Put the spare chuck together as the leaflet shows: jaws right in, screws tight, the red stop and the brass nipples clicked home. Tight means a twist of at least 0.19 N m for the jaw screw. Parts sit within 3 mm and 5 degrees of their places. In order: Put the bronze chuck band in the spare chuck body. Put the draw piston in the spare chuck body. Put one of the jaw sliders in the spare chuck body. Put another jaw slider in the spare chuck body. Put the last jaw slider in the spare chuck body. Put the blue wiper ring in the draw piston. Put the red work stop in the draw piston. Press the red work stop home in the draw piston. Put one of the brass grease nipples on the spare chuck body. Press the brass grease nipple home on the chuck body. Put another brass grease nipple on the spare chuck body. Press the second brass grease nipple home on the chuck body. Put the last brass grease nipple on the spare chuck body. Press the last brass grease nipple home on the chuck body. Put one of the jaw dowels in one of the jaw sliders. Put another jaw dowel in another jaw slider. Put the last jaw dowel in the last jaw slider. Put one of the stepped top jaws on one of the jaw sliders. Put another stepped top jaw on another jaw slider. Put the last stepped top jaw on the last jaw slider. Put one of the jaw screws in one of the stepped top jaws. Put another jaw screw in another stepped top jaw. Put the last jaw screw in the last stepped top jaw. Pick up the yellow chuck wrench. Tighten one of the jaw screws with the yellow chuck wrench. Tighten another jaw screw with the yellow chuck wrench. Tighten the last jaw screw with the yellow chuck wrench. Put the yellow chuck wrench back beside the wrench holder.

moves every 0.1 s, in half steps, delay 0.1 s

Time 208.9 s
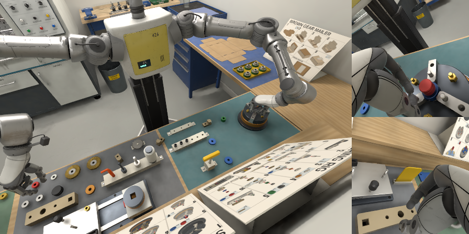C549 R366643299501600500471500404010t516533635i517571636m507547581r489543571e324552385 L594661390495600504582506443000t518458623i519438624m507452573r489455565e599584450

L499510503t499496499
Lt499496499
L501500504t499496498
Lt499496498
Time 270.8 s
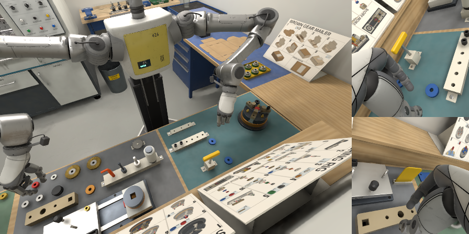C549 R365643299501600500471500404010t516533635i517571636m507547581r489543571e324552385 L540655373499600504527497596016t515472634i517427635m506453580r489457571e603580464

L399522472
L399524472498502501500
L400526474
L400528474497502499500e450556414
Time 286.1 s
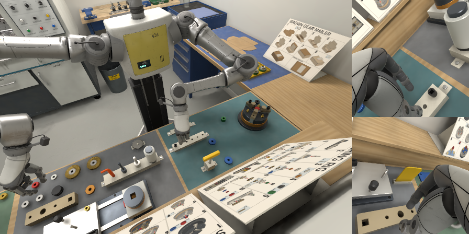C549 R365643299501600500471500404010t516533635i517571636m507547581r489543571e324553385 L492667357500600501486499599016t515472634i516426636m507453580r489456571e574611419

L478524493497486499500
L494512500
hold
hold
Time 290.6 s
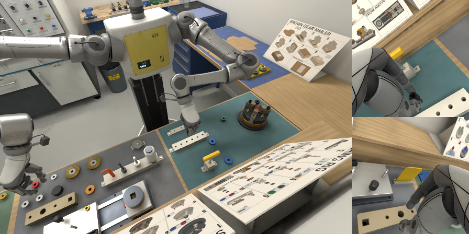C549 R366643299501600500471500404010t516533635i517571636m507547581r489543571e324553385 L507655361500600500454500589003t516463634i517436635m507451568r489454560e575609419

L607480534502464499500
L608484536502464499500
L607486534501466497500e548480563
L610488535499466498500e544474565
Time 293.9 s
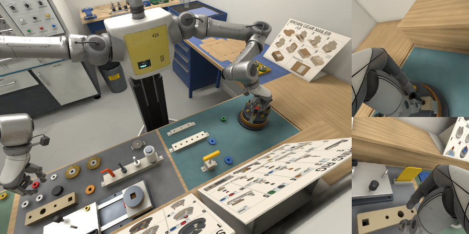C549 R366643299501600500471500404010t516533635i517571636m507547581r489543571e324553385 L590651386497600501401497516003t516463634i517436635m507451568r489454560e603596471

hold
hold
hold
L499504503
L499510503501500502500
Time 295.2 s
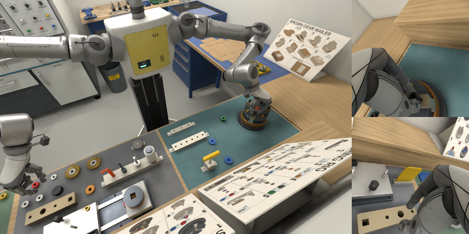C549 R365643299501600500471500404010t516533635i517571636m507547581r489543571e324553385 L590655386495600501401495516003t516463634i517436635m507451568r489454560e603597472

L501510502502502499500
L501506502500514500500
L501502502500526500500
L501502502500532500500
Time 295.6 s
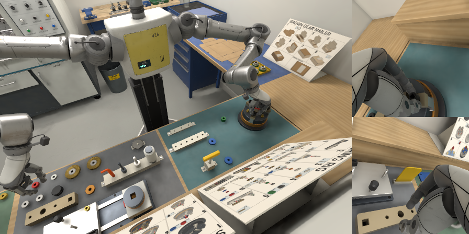C549 R365643299501600500471500404010t516533635i517571636m507547581r489543571e324553385 L590657386495600502402495519003t516463635i517437635m507451568r489454560e603598472

L501502502500534500500
L501502502498536501500
L501502502498536501500
L501502502499534503500e503482525
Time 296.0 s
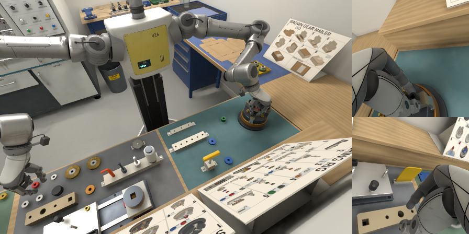C549 R365643299501600500471500404010t516533635i517571636m507547581r489543571e324553385 L590657386496600503409495542003t516463635i517437635m507451568r489454560e603596478

L501502502501534502500
L501502502500534500500
L501502502498534501500
L499502503498522501500t502487496i502510497
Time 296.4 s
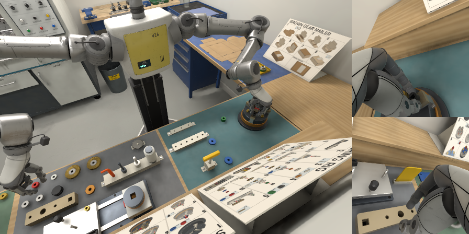C549 R365643299501600500471500404010t516533635i517571636m507547581r489543571e324553385 L591657385497600504422495562003t516463635i517437635m507451568r489454560e604592483

hold
hold
Lt502490497i501508497
L501502502501500502500t500497499i500503499
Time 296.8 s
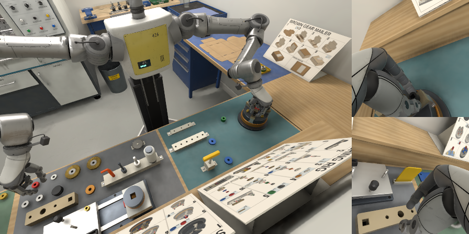C549 R366642299501600500471500404010t516533635i517571636m507547581r489543571e324553385 L590657386498600504428495569003t516463634i518436636m507451568r489454560e604591485

Lt500501500i500499500
hold
L499502503i500499500
Lt500501500i500499500
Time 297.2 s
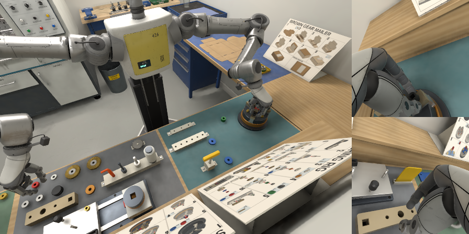C549 R366643299501600500471500404010t516533635i517571636m507547581r489543571e324553385 L590658385497600505428495569005t516465635i517435636m507451568r489454560e604591485

Lt500503500i500497500
L501498502t499507500i499494500m500501503r500501503
Lt499505500m500500505r500502506
Lm500503505r500503507
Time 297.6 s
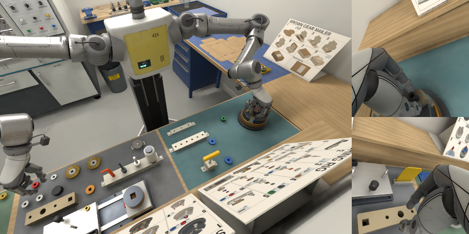C549 R366643299501600500471500404010t516533635i517571636m507547581r489543571e324553385 L590658386497600505428494569008t516467635i517433636m507451568r489454560e604591485

Lm499501507r500501506
Lm499499505r500500505
Lm500499505r500500503
Lr500500502
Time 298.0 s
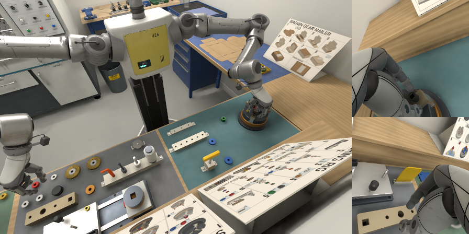C549 R366643299501600500471500404010t516533635i517571636m507547581r489543571e324553385 L590658385497600505428494569014t515471635i516428636m507453576r489456569e604591485

Lm500500502
Lm500500501
L501494502
L501484502m500500501
L499474503
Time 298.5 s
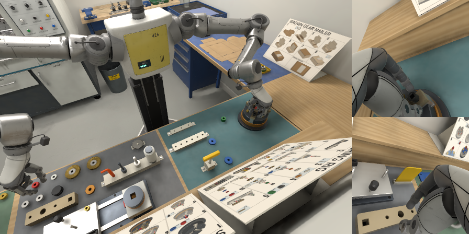C549 R366643299501600500471500404010t516533635i517571636m507547581r489543571e324553385 L590657385497600505428495569014t515471635i516428636m507453580r489456571e604591485

L499470503
L499470503
hold
L501492502
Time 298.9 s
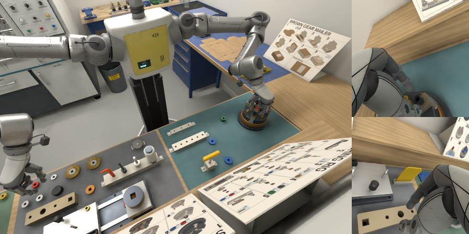C549 R366643299501600500471500404010t516533635i517571636m507547581r489543571e324553385 L590653385497600504428495569014t515471635i516428636m507453580r489456571e604589485

hold
hold
hold
Lt499504500i500495501m499500504
Lt497516502i500481503m499497522
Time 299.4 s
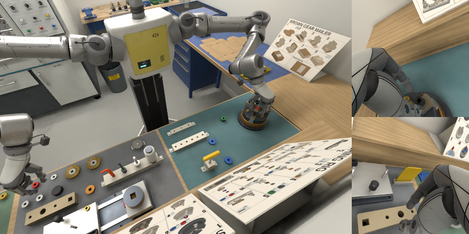C549 R366643299501600500471500404010t516533635i517571636m507547581r489543571e324553385 L590651385497600505428495569014t515471635i516427636m507453580r489456571e604588485

Lt495529501i503471501m498475544
Lt495532498i507470498m499443547
Lt497522496i507480496m501446528
Li506490497m502462507
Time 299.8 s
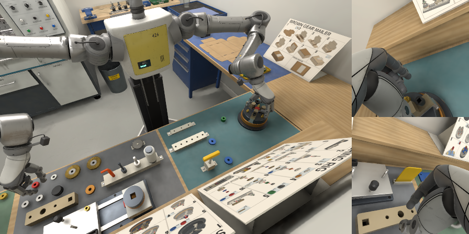C549 R366643299501600500471500404010t516533635i517571636m507547581r489543571e324553385 L590651385497600505428494569084t510503635i521394636m505413633r489456571e604588485

Li503496499m501484500
hold
Lt500501500
L499496503t501495501i500505501m500502500
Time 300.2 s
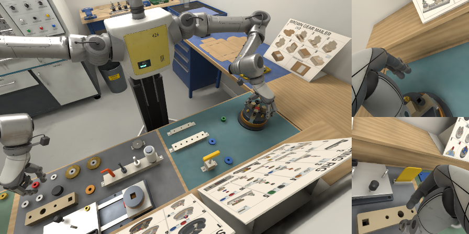C549 R366643299501600500471500404010t516533635i517571636m507547581r489543571e324553385 L590651385497600505428495569104t509510633i526387634m506388635r489456571e604588485

L495490498500502500500t501492501i500508501m500506500
L486484490t502489500i500510500m500509500
L467480474499506498500t502490500i500510500m500510500
L449480455497510499500t502490500i500510500m501511500e498512443
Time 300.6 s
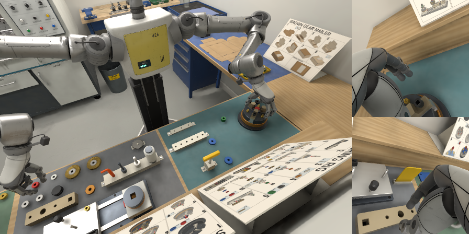C549 R366642299501600500471500404010t516533635i517571636m507547581r489543571e324553385 L588649384497600505429495570087t510499634i525398635m506395635r489456571e604588484

L433482442497512499500t502490500i500510500m501511500e493514421
L424486435499512498500t502490500i500510500m500511500
L420488432499512498500t502490500i500510500m500510500
L420490432498512501500t502489500i500510500m500510500
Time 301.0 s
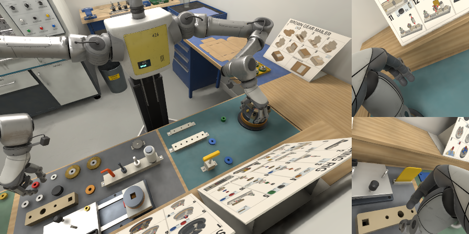C549 R366643299501600500471500404010t516533635i517571636m507547581r489543571e324553385 L575646371499600504435496576060t512487634i525411636m507410635r489456571e603591470

L421492434498512501500t502490500i500511500m500510500
L422496436497512499500t500497500i500505500m500505500e470516409
L421498434497512499500t500498500i500504500m500505500
L421500434497514499500t500502500i500501500m500501500
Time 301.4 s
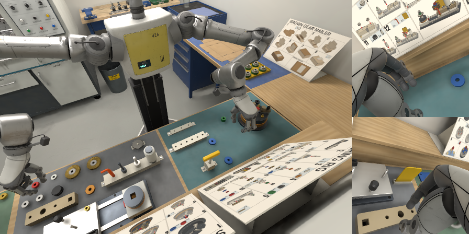C549 R366643299501600500471500404010t516533635i517571636m507547581r489543571e324553385 L558645357499600503442497581040t514478634i525422636m507420635r489456571e598595451

L421502434497514499500t500497500i500503500m500502500r500500499
L422504436496512500500t500500501i500501500r500501500e452514418
L421506434496512500500t500500501e449512421
L424508435496512500500t500495499i500502499m500503499r500500499e446512426
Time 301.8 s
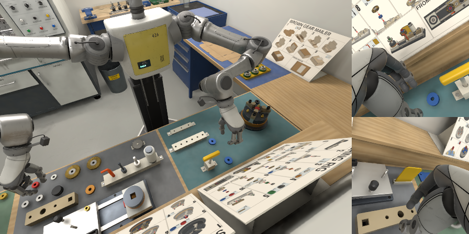C549 R365643299501600500471500404010t516533635i517571636m507547581r489543571e324553385 L542646342500600502449498586037t514477634i525424636m507422635r489457571e589598434

L431516443498512501500t500498500i500499500m500501500r500499500e448516436
L441520452498510501500t500499500e453520449
L460522468496508501500r500500501e466520468
L479520484e481514484
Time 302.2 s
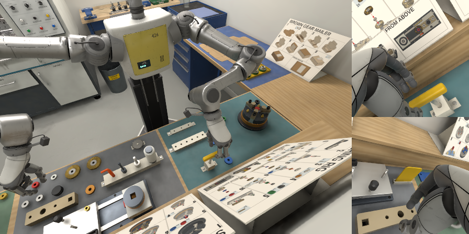C549 R365643299501600500471500404010t516533635i517571636m507547581r489543571e324553385 L529649331501600502456499590035t514475634i525424635m507424635r489456571e579601420

L495512498
L501504502
hold
hold
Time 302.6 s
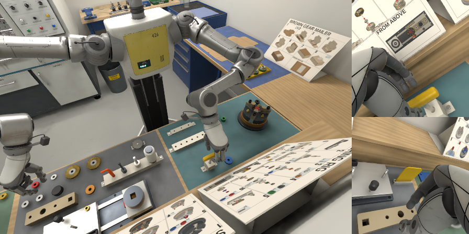C549 R366642299501600500471500404010t516533635i517571636m507547581r489543571e324552385 L526652329500600500457500590035t514475634i525423636m507424635r489457571e577603418

hold
hold
L503498503
L504498505
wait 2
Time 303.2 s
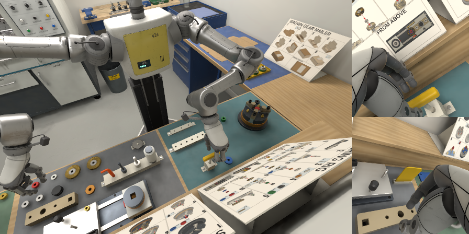C549 R365643299501600500471500404010t516533635i517571636m507547581r489543571e324552385 L527652329500600500457500590035t514475634i525423636m507424635r489457571e577603419

L501498502
hold
L501502502
L501510502500502500500
L500518504
L500520504
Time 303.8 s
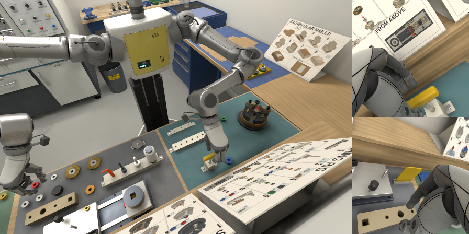C549 R365643299501600500471500404010t516533635i517571636m507547581r489543571e324552385 L527653329500600500458500591035t514475634i525423636m507424635r489457571e577603419

L499516503
L501508502
hold
hold
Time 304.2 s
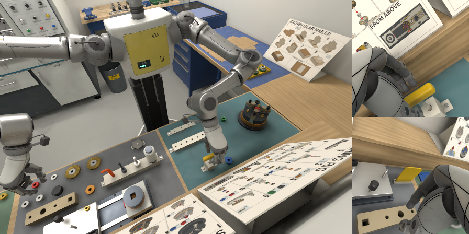C549 R365643299501600500471500404010t516533635i517571636m507547581r489543571e324552385 L527656329500600500458500591035t514475634i525423636m507424635r489457571e576605419

Lt501496500i500504500m500503500
Lt501494500i500505500m500505500
Lt501494500i500505500m500505500
Lt501495500i500505500m500505500
Lt501496500i500505500m500505500
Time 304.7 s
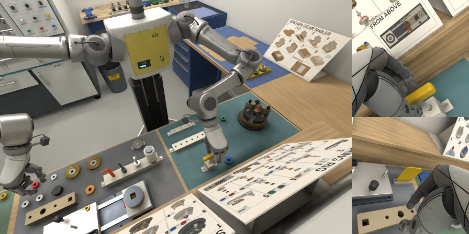C549 R365643299501600500471500404010t516533635i517571636m507547581r489543571e324552385 L527656329500600500458500591025t515470634i525428636m507428635r489457571e577605419

Lt501496500i500506500m500505500
Lt501496500i500506500m500505500
Lt501496500i500506500m500505500
Lt500500499i500501500m500505500
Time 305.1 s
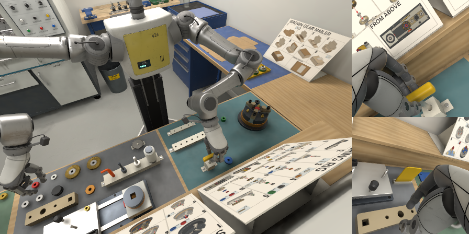C549 R365643299501600500471500404010t516533635i517571636m507547581r489543571e324552385 L527656329500600500458500591014t516465635i525435636m507434635r489457571e577605419

Lt501489497i499506498m500504498r500500499
Lt504468487i497515494m499512493r500500497
Lt507452473i496523488m498520487r500500497
L501492504t508450469i495526487m498524486r500500497
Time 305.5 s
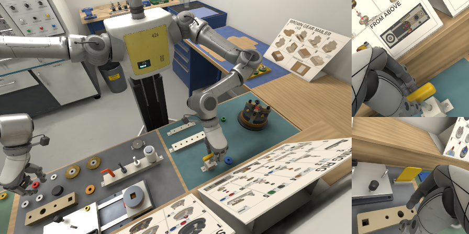C549 R365643299501600500471500404010t516533635i517571636m507547581r489543571e324553385 L527656329500600500458500591011t516464634i525437636m507437635r489456570e577605419

L501482504t507451469i497528486r500500497
L501470502t507452470r500500497
L499462503t507452470r500500497
L499456503t507452470m498525486r500499497
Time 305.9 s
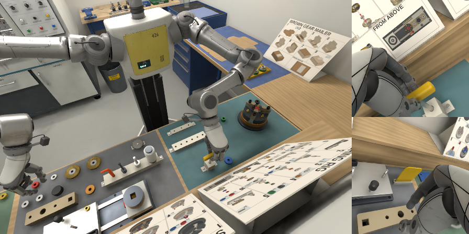C549 R365643299501600500471500404010t516533635i517571636m507547581r489543571e324552385 L527654329500600500458500591009t517462634i525437635m507437635r489456566e577604419

L501452502t507452470r500499497
L508450510500502500500t507452470r500499497
L522446519t507452470m498525485r500499498e519464512
L541448536500504500500t507452470e536462531
